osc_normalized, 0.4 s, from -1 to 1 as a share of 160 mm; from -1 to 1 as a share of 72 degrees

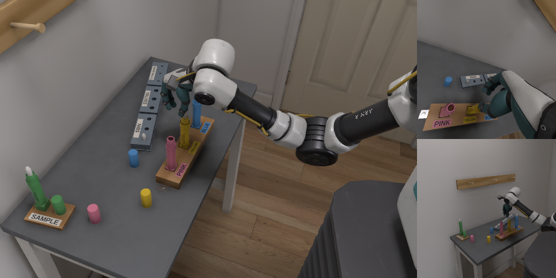R 500 -403 175, 3 1 -100, 75 -66 2, 24, tips 15 27 125, 23 66 126, 7 66 125, -10 40 66, -22 39 60. Base. Camera 377 353 833, 3 -71 -71, -99 -10 5

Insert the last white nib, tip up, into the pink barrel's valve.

[0.365, -0.001, -0.285, -0.006, 0.012, 0.118, 0.50, 0.000, 0.000, 0.000, 0.000, 0.000, 0.000, 0.000, 0.000, 0.000, 0.000, 0.000, 0.000, 0.000, 0.000, 0.000, 0.000, 0.000, 0.000]
